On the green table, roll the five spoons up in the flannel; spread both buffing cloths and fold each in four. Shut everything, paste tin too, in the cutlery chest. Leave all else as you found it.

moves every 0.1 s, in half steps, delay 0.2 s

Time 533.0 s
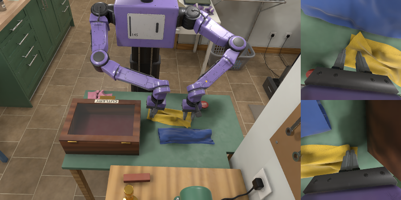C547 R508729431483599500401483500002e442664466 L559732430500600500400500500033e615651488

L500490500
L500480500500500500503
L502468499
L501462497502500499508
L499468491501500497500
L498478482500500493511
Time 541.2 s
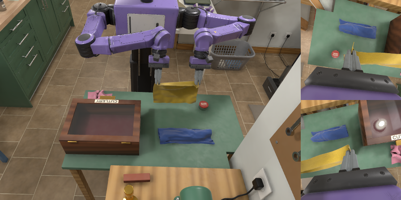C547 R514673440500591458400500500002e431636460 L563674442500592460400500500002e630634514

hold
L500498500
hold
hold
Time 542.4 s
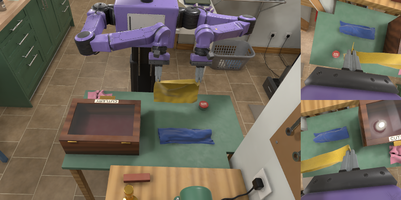C547 R513672439500591458400500500002e431636460 L563674441500592460400500499002e629634513

R494580464519498500500e495566508 L494578461516502499500
R494580461519500500500e501562509 L495580458516500499500
R496576457516500499500 L496576453513500499500
R497576450514500500500 L497576447512500500500
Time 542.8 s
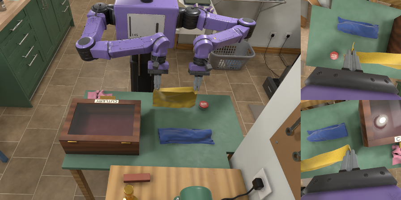C547 R513683435500594467400500500002e430646461 L562685436500595468400500500002e627636505

R498576444512500500500 L498576442509500499500
R498576437509500499500e518546510 L500574436509500499500e469530448
R499570432509500499500e525542510 L501570431507500500500
R498556426e529530508 L500554426
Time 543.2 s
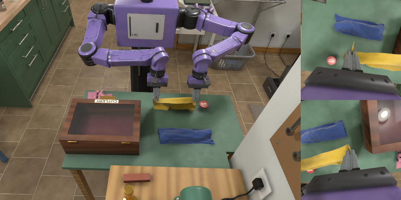C547 R512695427500597475400499500002e432653462 L562697428500597475400500500002e623639497

R499536420500500500500e534516505 L500536422500500500500
R499510413486500500500e524502501 L499508413487502499500
R500484407473498498500e518492498 L500484407474502500500
R500462410464498499500e508482495 L500460410464502499500
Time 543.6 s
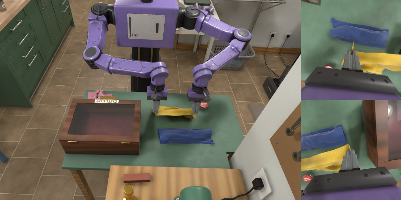C547 R512704415500598478400500500002e437657463 L562706416500597477400500499002e617643489

R500444417460500500500e503476493 L501444419460500500500
R499424432460500500500e499472491 L499422432460500500500
R498404442462500500500e495466492 L498404442462500500500
R499392451464500499500e492460491 L499392451465500501500
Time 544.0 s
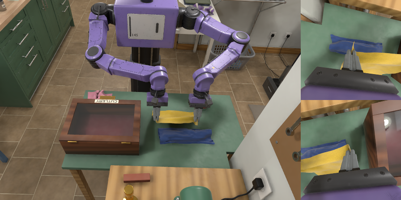C547 R512699401500592461400500500002e439653462 L562700402501592461400501500002e616643487

R499390461467500500500e490458492 L499392461467500500500
R500412474469500500500e491468494 L500412474469500500500
R500442488477500501500 L500442488476500499500
R501484516 L501484516
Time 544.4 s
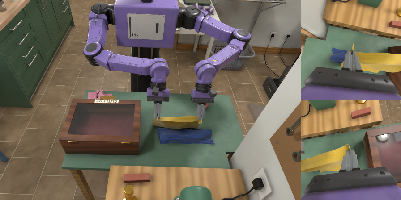C547 R512682394500583444400500499002e437647461 L562684394500583444400500500002e617640488

R499520543497500499500 L502518544497500499500
R499546569506500501500e475528506 L502546570507500500500
R500560585510500501500e477536508 L500558585512500500500
R499562588513500501500e479536508 L499562588514500500500
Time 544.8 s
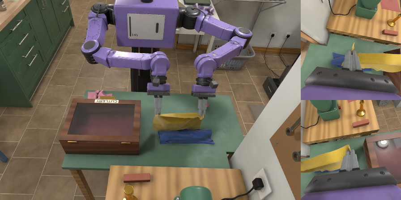C547 R513680396500579438400500499002e434648461 L562681397500578438400500500002e620640493

R498560587514500500500e479530508 L501560587514500500500
R499558584517500501500e484526508 L502558584516500499500
R498556582517500501500e488524508 L500558583516502499500
R500554583517502501500e491524508 L500554583516500499500
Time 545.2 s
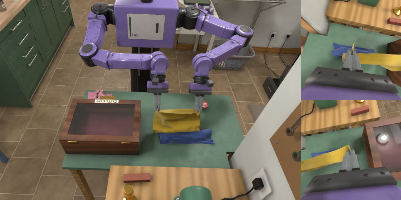C547 R512689410500582443400500499002e431653462 L562690411500582443400500499002e624641499

R499552584517502501500e491524508 L500552583516500499500
R499550584517500501500e491524508 L502550584516500499500
R499548584514500500500e491522508 L500548585516500499500
R499546584514500500500e491522508 L500546585516500499500
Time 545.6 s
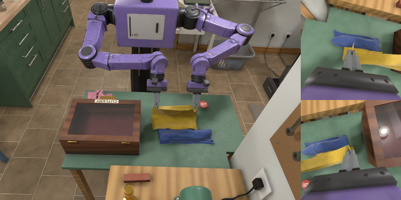C547 R512697423500587451400500500002e429657463 L562699424500587450400500500002e626641505

R499544584514500500500e495520508 L500544585514500500500
R499540581514500500500e495520508 L499540581513500499500
R500534574513500501500e497516507 L501536573512500500500
R499528562e499514506 L501528561509502499500
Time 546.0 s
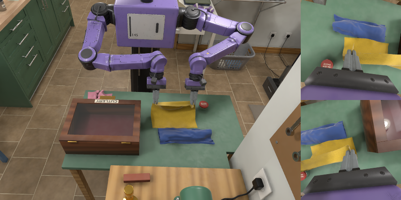C547 R512705436500591458400500499002e428661465 L562706437500590457400500500002e628641510

R498522546507500500500 L501522547507500500500
R498514527
L500506514
R499502506
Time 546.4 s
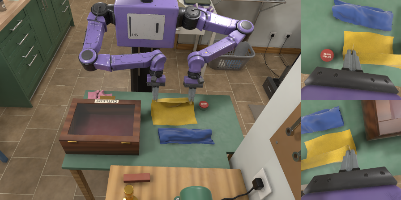C547 R512709446500593462400500499002e428662465 L562711446500592462400500500002e629641514

hold
hold
hold
R500502493503500501500 L501502494504502500500
R502506485506500501500 L502506489507502500500
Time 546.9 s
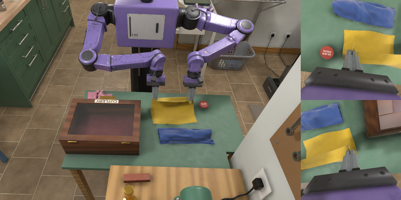C547 R512710447500593463400500499002e428662466 L562711448500593462400500499002e629641514

R503510472510500501500 L503512479512502500500
R505516463514500500500 L504516473516500499500
R506520458519502500500e512510504 L506520468518500498500
R506526458519502500500e515514505 L506524465521500499500
